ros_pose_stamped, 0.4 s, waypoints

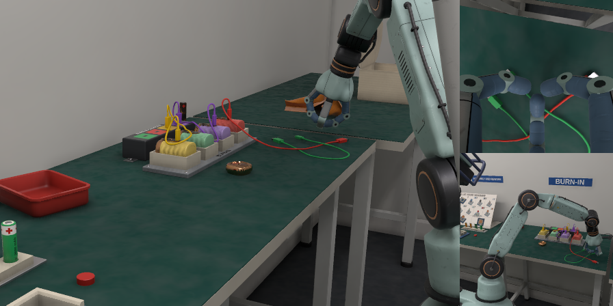R 367 -465 36, 33 -12 -94, -88 33 -35, 12, tips 0 -16 130, 11 8 130, -11 7 130. Base. Camera -85 1070 381, 40 -88 -26, -91 -42 3
pose: {position: {x: 0.3674, y: -0.4653, z: 0.0364}, orientation: {x: -0.560, y: 0.809, z: -0.146, w: 0.101}}
gripper: {position: 0.0119}
thumb: {thumb_x: 0.0000, thumb_y: -0.0156, thumb_z: 0.1304}
index: {index_x: 0.0108, index_y: 0.0079, index_z: 0.1301}
middle: {middle_x: -0.0105, middle_y: 0.0074, middle_z: 0.1298}
base: {forward: 0.0000, left: 0.0000, turn_left: 0.000}

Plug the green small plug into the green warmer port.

pose: {position: {x: 0.3920, y: -0.4559, z: 0.0317}, orientation: {x: -0.476, y: 0.839, z: -0.230, w: 0.128}}
gripper: {position: 0.0367}
thumb: {thumb_x: 0.0000, thumb_y: -0.0266, thumb_z: 0.1324}
index: {index_x: 0.0223, index_y: 0.0140, index_z: 0.1328}
middle: {middle_x: -0.0225, middle_y: 0.0144, middle_z: 0.1328}
base: {forward: 0.0000, left: 0.0002, turn_left: 0.000}
